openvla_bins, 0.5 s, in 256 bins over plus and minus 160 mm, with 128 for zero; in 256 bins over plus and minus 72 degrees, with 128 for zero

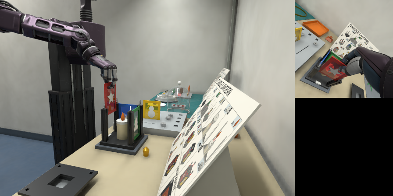R -137 -45 691, 9 98 20, 93 -1 -38, 0, tips 13 34 104, 22 43 105, 3 45 105, -8 36 47, -18 35 43. Base. Camera 287, 2 -98 -20

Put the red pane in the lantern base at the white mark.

127 178 138 129 128 128 0 127 121 133 129 131 130 129 132 131 128 128 128 128 128 128 128 128 128
